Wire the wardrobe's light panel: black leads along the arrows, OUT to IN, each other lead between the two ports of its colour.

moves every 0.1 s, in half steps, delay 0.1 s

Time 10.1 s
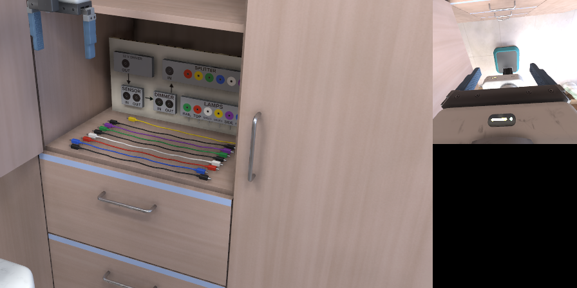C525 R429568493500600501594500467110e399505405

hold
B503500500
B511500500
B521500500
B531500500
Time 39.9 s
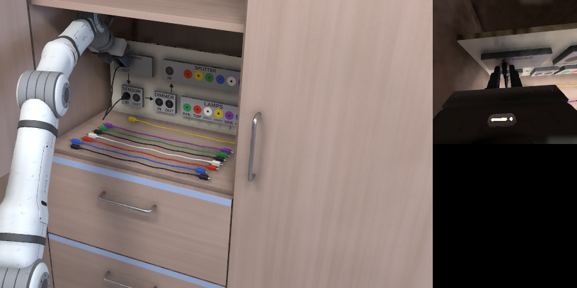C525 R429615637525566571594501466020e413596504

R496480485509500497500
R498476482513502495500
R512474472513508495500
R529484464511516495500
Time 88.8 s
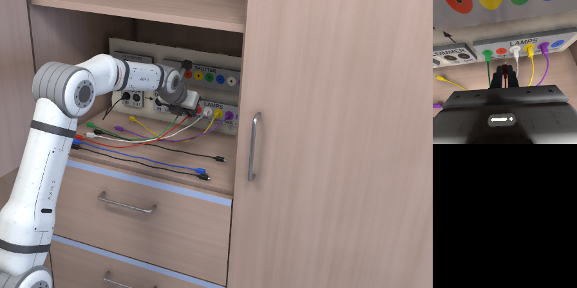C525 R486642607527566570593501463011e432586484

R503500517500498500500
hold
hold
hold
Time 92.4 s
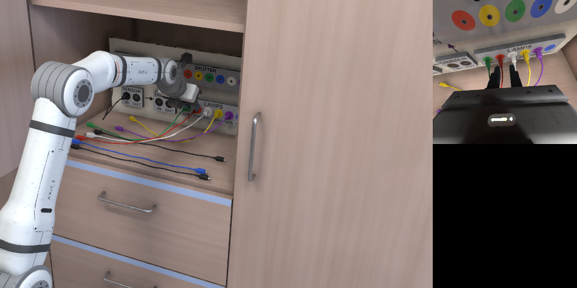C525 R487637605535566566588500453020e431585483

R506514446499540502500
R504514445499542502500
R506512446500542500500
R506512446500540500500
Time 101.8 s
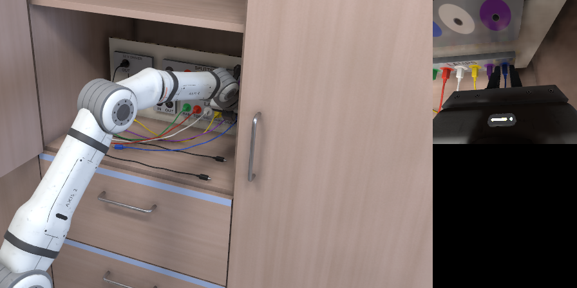C525 R522643604525566571594500467020e451595490

hold
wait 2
R498496496
R497488493
R495478487
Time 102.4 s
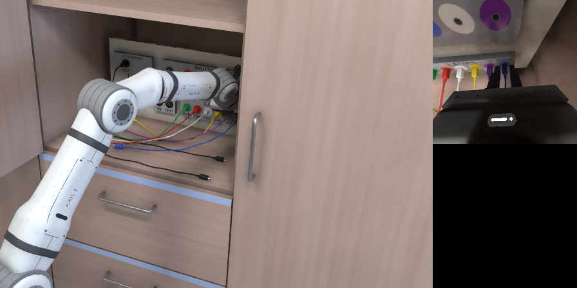C525 R522643604525566571594500467020e450595489

R491472482500498500500
R479474478500492500500
R465484476500484500500
R449496479500474500500
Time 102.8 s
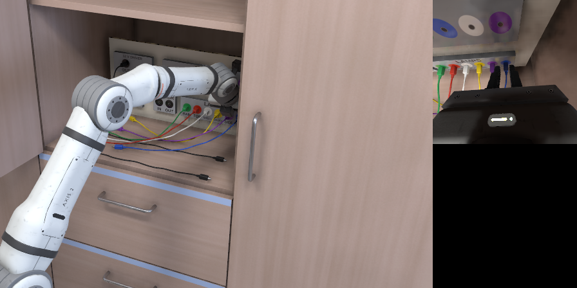C525 R520638600523566571595500469020e448592486

R438504481500466500500
R429512483500462500500
R428514482500460500500
R428514482500460500500
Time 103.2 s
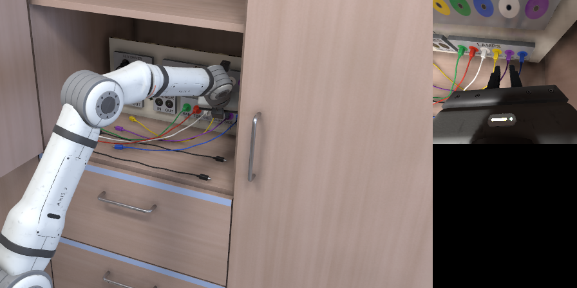C525 R507638596507566575600500491020e445588481

R428512482500460500500
R428514482499460502500
R428514482499458502500
R428514482500458500500
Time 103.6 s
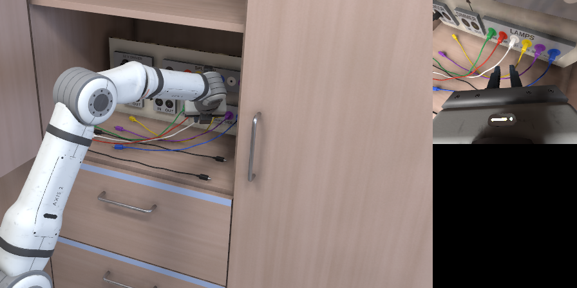C525 R492641591485566573598499520020e443586478

R426512483500460500500
R426514483499460502500
R428514482499460502500
R429514480500460500500
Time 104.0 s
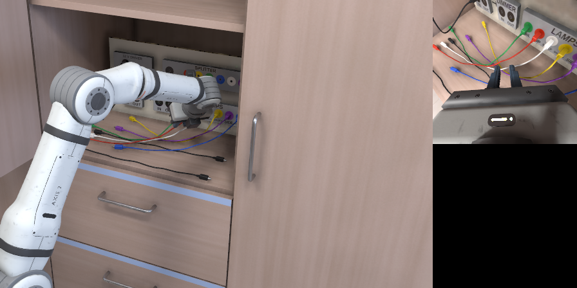C525 R477644588464567566588499548020e442585478

R428512482500460500500
R428514482500460500500
R429514483500460500500
R428514482500458500500
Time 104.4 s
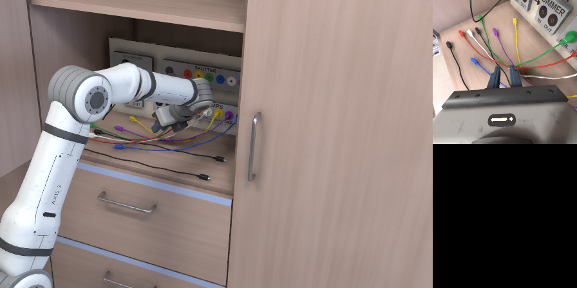C525 R461648583447567553570499571020e440586479

R428514482499458502500
R432512482499462502500
R440510485500466500500
R455508488500474500500
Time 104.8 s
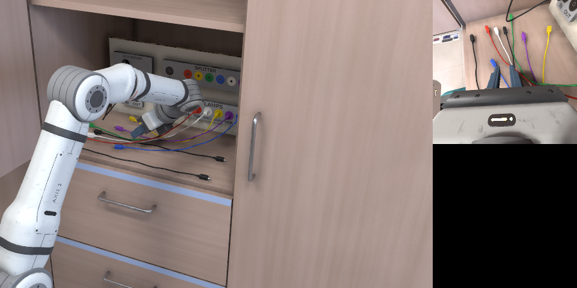C525 R446651579434567535546499589020e438587483

R471506492500484500500
R486502495
R497500498500498500500
hold
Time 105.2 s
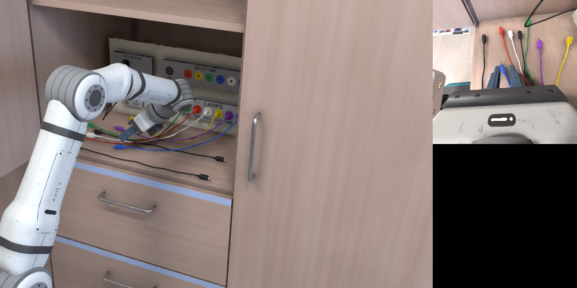C525 R439652577430567526534499594020e437587485

hold
R497502501500494500500
R496504499500486500500
R496508499500476500500
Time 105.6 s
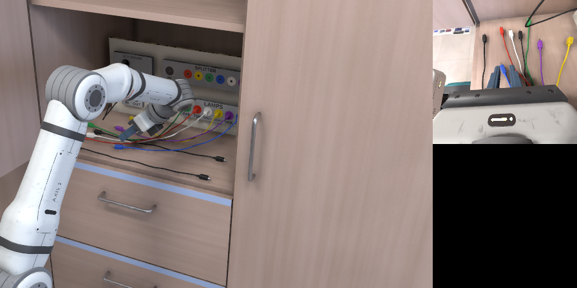C525 R439652577430567525532499595020e437587485

R494512498500468500500
R491514499500464500500
R491516499499468502500
R491520499500478500500
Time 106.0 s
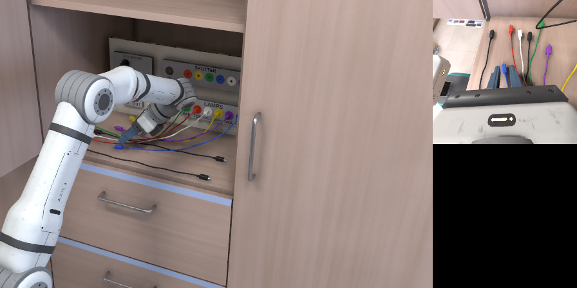C525 R438654577426567509512499599020e439592492

R491524499500488500500
R491518499500494500500
R496512499
R497506501
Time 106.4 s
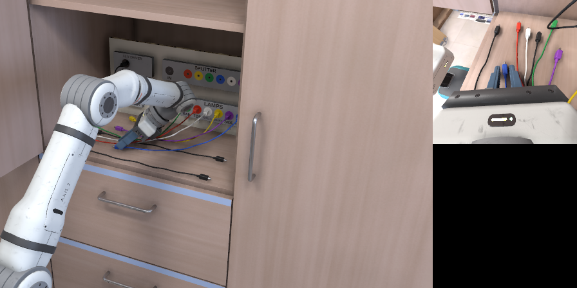C525 R436658577426567501500500600020e440595497

hold
hold
R501500498500500500480
hold
hold
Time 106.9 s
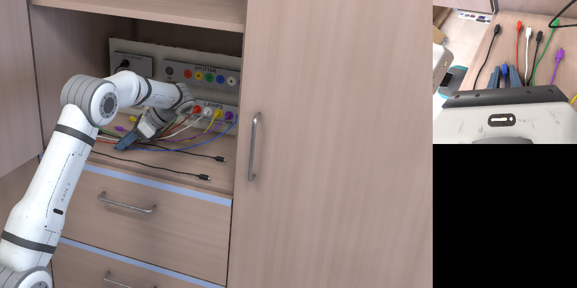C525 R436660577426567500500500600020e440595497

hold
hold
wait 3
R502490501
R503476502500504500500
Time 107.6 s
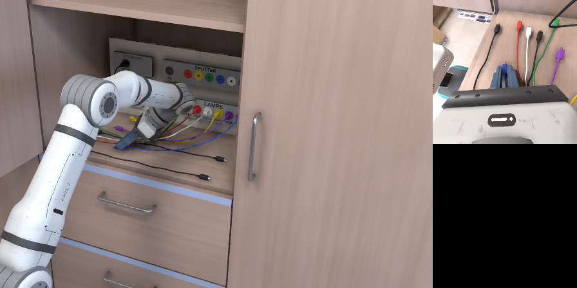C525 R436660577426567500500500600011e440595497

R514458505500512500500
R524444507500520500500
R534438511500528500500
R541438514500536500500
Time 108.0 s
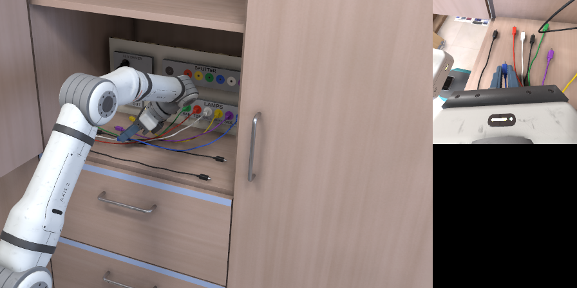C525 R439652578426567506508500600011e440593494

R547442516500540500500
R549446517500540500500
R549450517500540500500
R547454516500540500500
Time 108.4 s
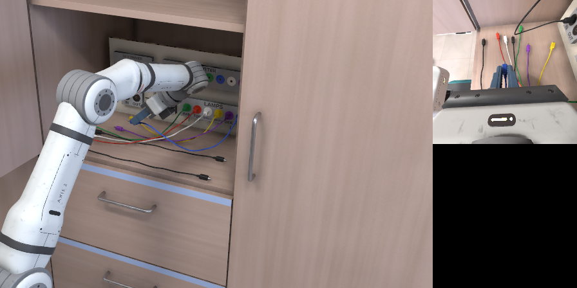C525 R448639581430567526535500594011e441590488

R547458516500540500500
R549462517500540500500
R549466517501540498500
R547468516501540498500
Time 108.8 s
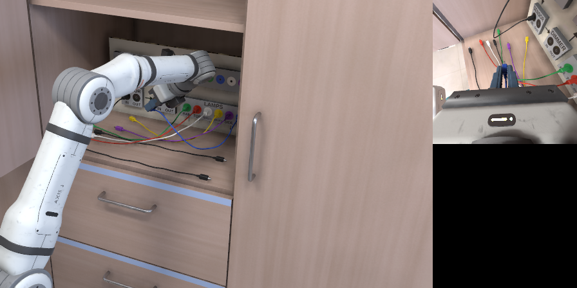C525 R458630585441567545560500580011e441587482

R547472516500540500500
R549476517500540500500
R547478516500540500500
R547478516500542500500
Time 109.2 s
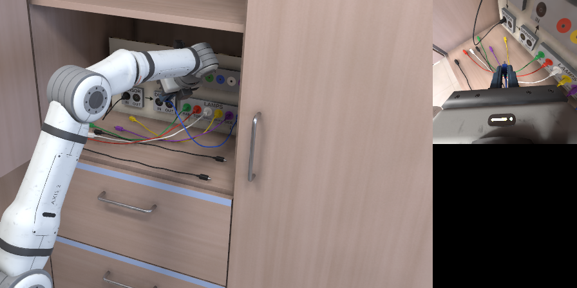C525 R469624589456567560581500559011e440585478

R550482515501542498500
R547484516501540498500
R547486516500540500500
R549486517500540500500
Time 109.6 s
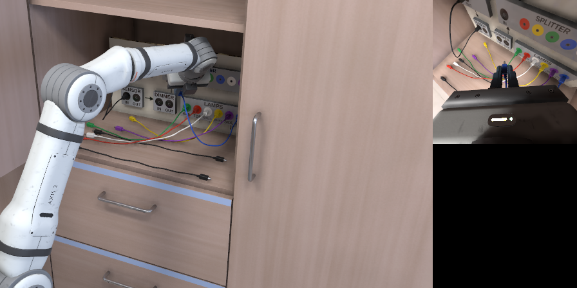C525 R479620592476567571595500532011e438583476

R547488516500540500500
R547490516501540498500
R547490516501540498500
R549492517500540500500
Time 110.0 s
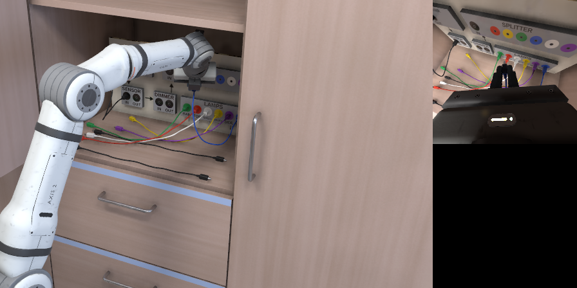C525 R489618596497566575600500503011e437583476

R548494519500538500500
R545496519500536500500
R539494525500530500500
R531494529500520500500
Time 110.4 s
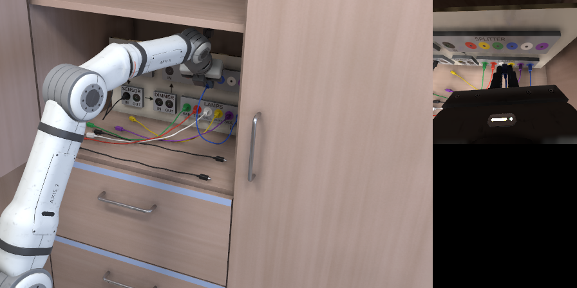C525 R499616600518566573597500476011e438585480

R522498528500510500500
R512500521501504498500
hold
hold
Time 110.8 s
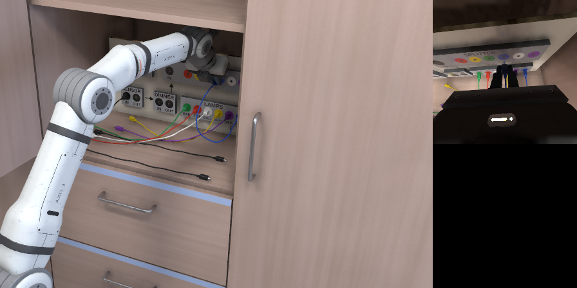C525 R504616605525566571594501466011e440589486

R498498499500500500500
R500498500
hold
hold
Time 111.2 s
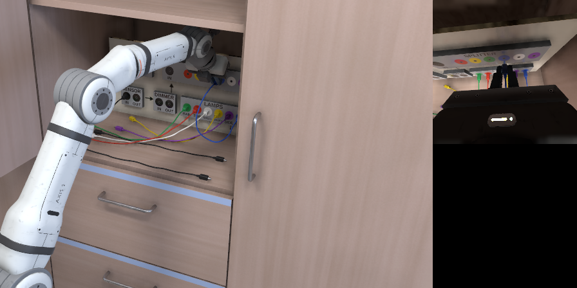C525 R504616606525566571594500466011e440589486

R501498503
R503498509
R504500515
R506502516
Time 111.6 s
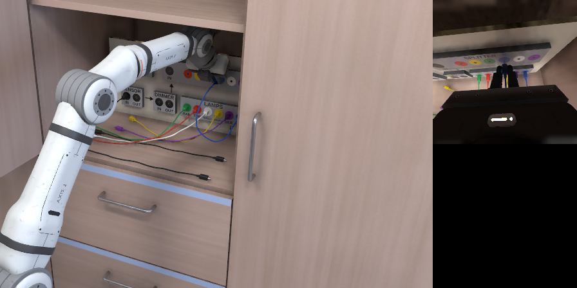C525 R504615606525566571594500466011e441590487

R506502516
R507502515
R507502515501500498500
R506502512
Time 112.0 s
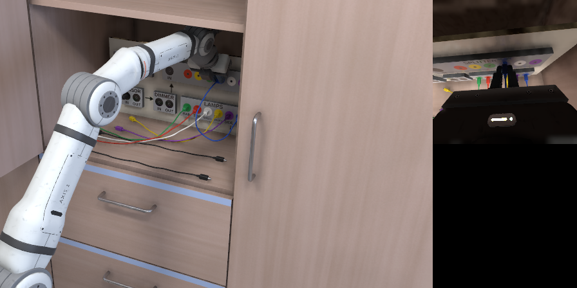C525 R505616609525566570594500466011e443592490

R505502513
R505504513503500499500
hold
hold
R504502505
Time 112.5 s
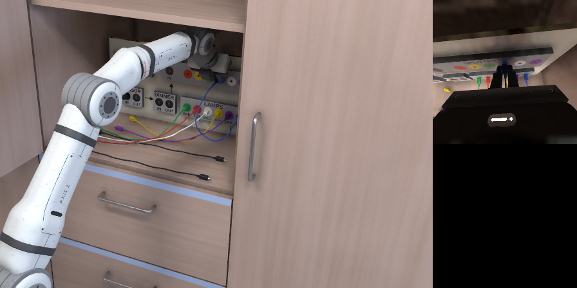C525 R505616609525567570594500466011e443592491

R501500498501500498500
R499498497500500500500
hold
hold
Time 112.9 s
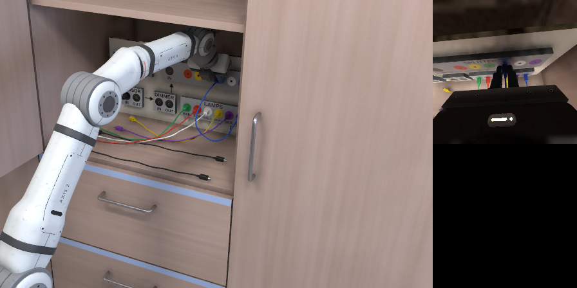C525 R505616609525566570594500466011e442592490

hold
hold
R499498497500500500510
R499498497500500500509
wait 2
R500502500
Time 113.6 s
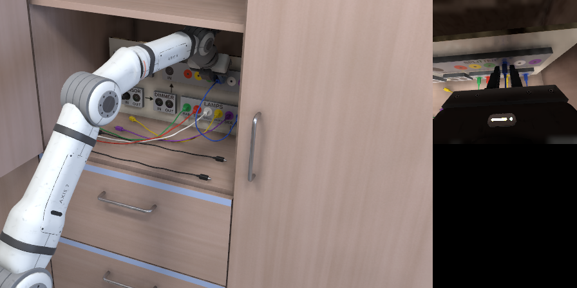C525 R505615609525566570594500466020e442592490

hold
R500500500
hold
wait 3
R498494496503500499500
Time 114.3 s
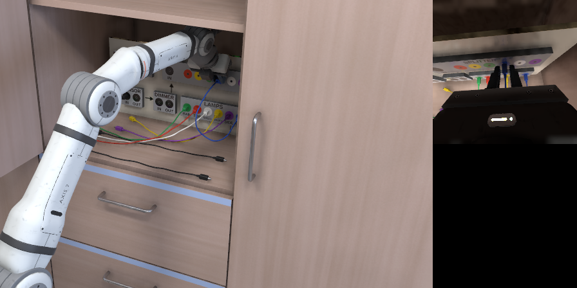C525 R505616609525566570594500466020e442592490

R497488491507500497500
R494478484511500495500
R488470479515498493500
R473474479513492495500
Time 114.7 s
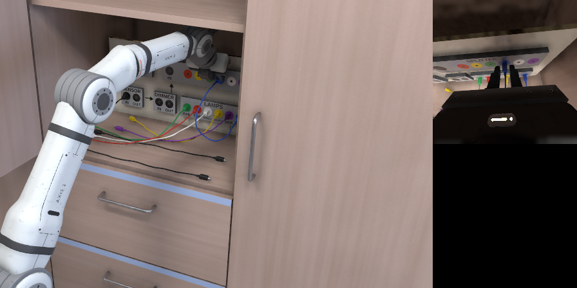C525 R504613607526562574594500467020e441589486

R456482479511484495500
R436496483504472498500
R421506484499464497500
R415514485498460499500
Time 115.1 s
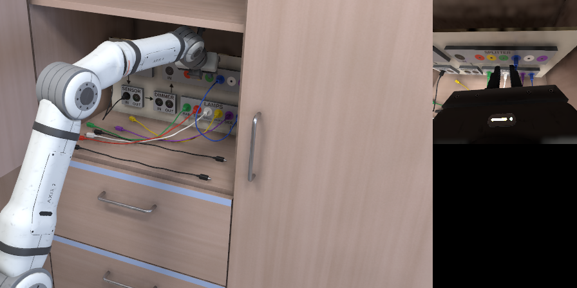C525 R494610603516556581598499481020e435583478

R413522486496460499503
R415528485496460499500
R415534485496460499500
R417538484496460499500
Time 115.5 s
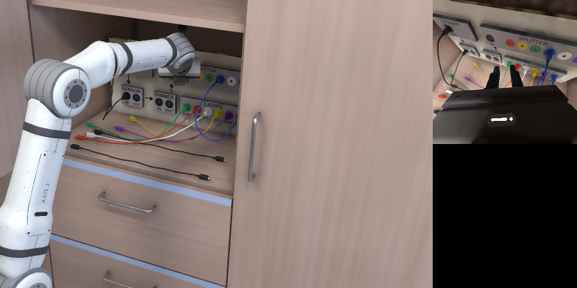C525 R476615599494558581599497510023e432581473

R415542485496458499500
R417546484497458498500
R418548485497460498500
R418546485496460499500
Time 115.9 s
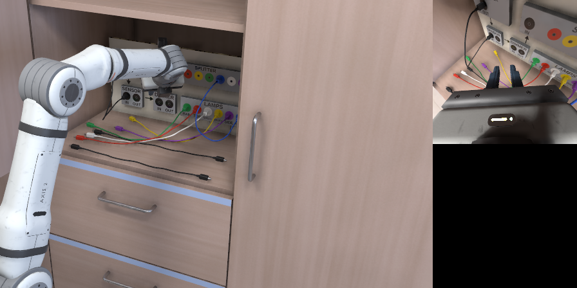C525 R458624596471561574592496539023e430580472

R418546485496460499500
R418546485496460499500
R418544482496460499500
R418544485496460499500
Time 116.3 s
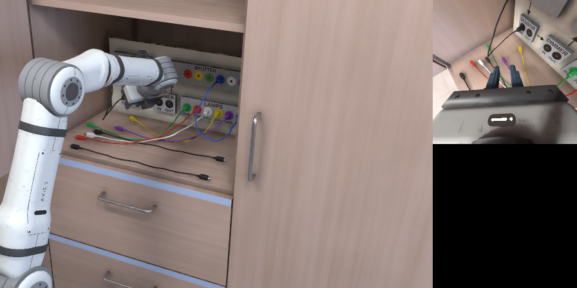C525 R441634592452563561577497564023e429581474

R419544488497460498500
R416544488497458498500
R418542489496460499500
R422544490496462499500
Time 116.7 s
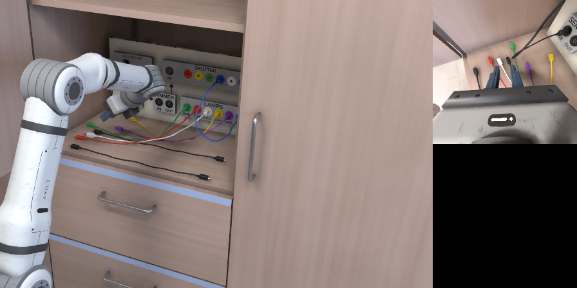C525 R423644589438565543555497584023e427582479

R428540492497464498500
R444530493498474499500
R465518495499484502500
R486508495499492502500
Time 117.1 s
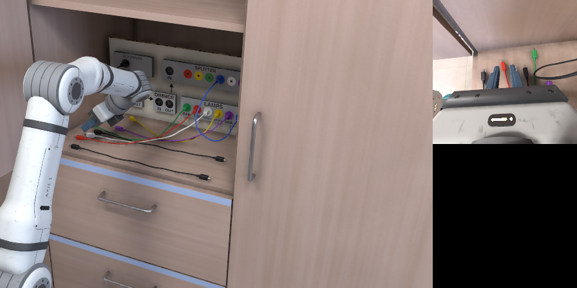C525 R409651588431567527535499594023e426585486

R496502499
hold
hold
R493508503500494500497
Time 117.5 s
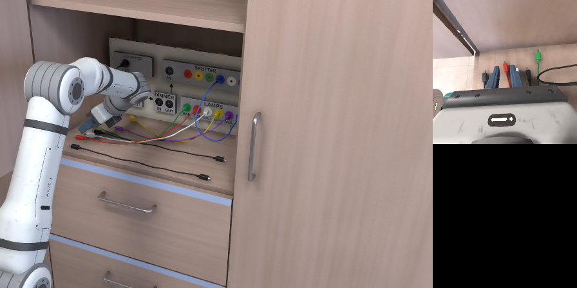C525 R408652587430566525533499594023e425586487

R487518505501488498500
R484528509499488497500
R485532507498490499500
R488526504
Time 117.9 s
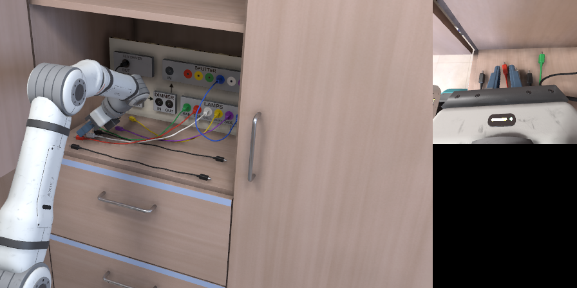C525 R406656589429567520526499597020e425588491

R492518502
hold
R500502500
hold
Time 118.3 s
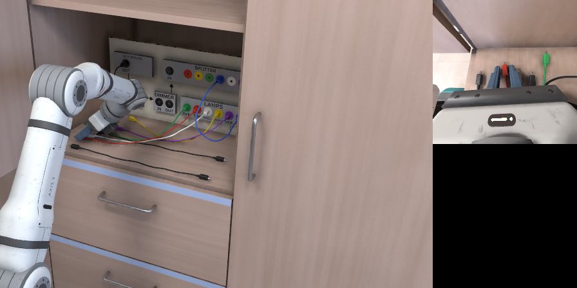C525 R404659589428567518524500597020e425589493

R500500500500500500480
hold
hold
hold
hold
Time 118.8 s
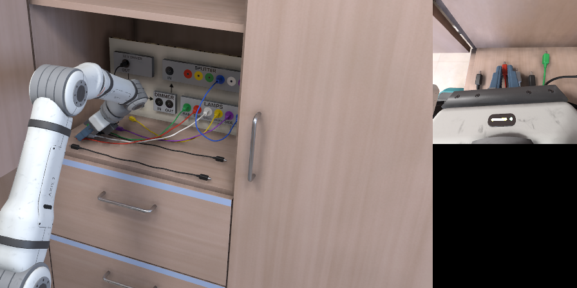C525 R404660589428567518524500597011e425589493

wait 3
R503486499500502500500
R507470500500504500500
R520448502500514500500
R534432504500524500500
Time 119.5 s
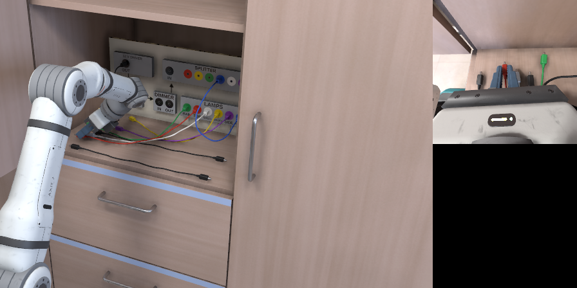C525 R405657589429567519526500597011e425589492

R550426505502532501500
R559428507502536501500
R562434509500540500500
R561440510498540499500
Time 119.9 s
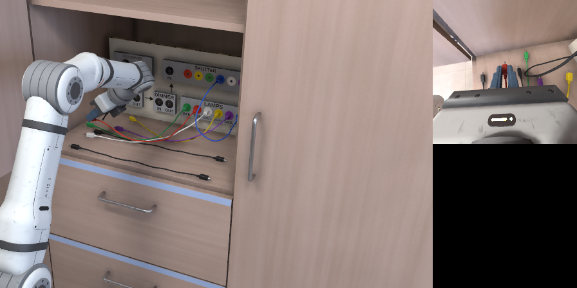C525 R414642590434567534546499589011e426584484

R560446512500540500500
R560454515500540500500
R560458515501540498500
R562462516501540498500
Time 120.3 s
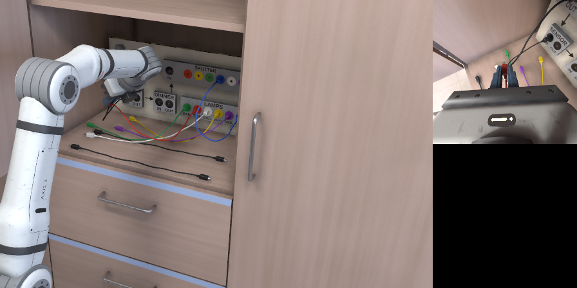C525 R427631593447567552570500572011e426581476

R561466518500540500500
R561470518500540500500
R562476519500540500500
R561478520500540500500
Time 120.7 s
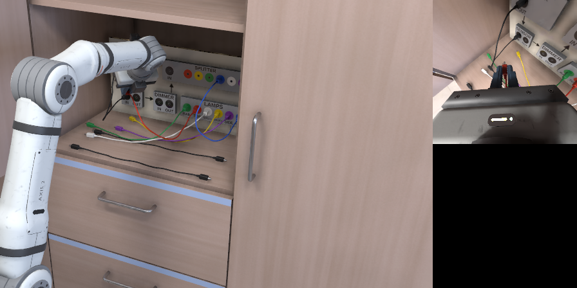C525 R440623597464567565588500548011e426580473

R561482520500542500500
R560486519499542497500
R560486519499540497500
R558488521500540500500
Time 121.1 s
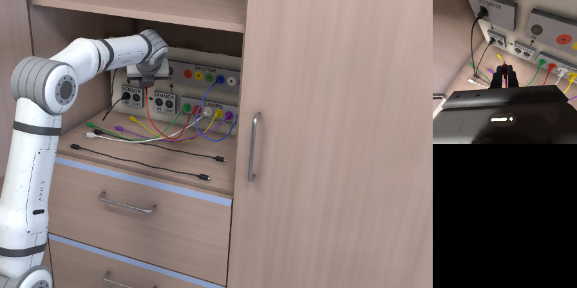C525 R453619601485567573598500520011e426580473

R561490520500540500500
R561490520500540500500
R561492520500540500500
R560494522500538500500
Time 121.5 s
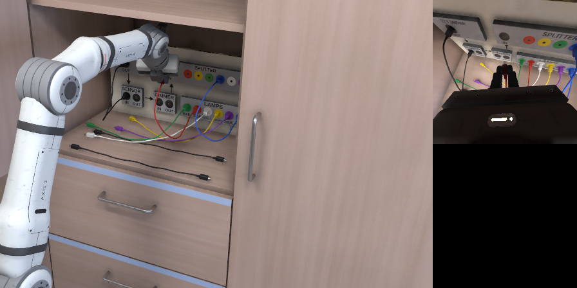C525 R464617605504567574600500495011e427581477

R552496526501532498500
R542496531501524498500
R527498531500514500500
R516500523
